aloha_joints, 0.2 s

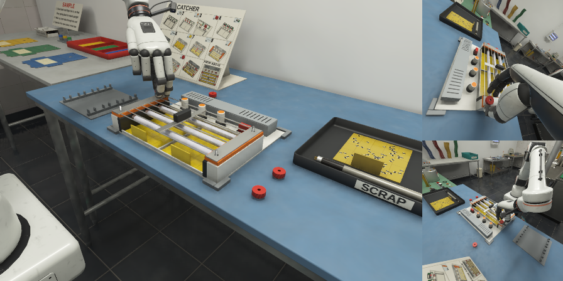R joints -27 37 73 -66 125 98, 596 166 86, -1 1 -100, -41 -91 0, 35, tips 21 38 177, 34 94 178, 9 95 178, -14 58 91, -31 56 82. Torso joints 416. Base. Camera 77 -471 380, 66 55 -50, 65 -76 1
[-0.471, 0.640, 1.265, -1.148, 2.188, 1.719, 0.25, 0.021, 0.038, 0.177, 0.034, 0.094, 0.178, 0.009, 0.095, 0.178, -0.014, 0.058, 0.091, -0.031, 0.056, 0.082, 0.416, 0.000, 0.000, 0.000]

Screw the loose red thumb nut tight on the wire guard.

[-0.523, 0.502, 1.482, -1.136, 1.858, 1.631, 0.26, 0.021, 0.038, 0.177, 0.034, 0.094, 0.178, 0.009, 0.095, 0.178, -0.014, 0.058, 0.093, -0.030, 0.056, 0.084, 0.416, 0.000, 0.000, 0.000]
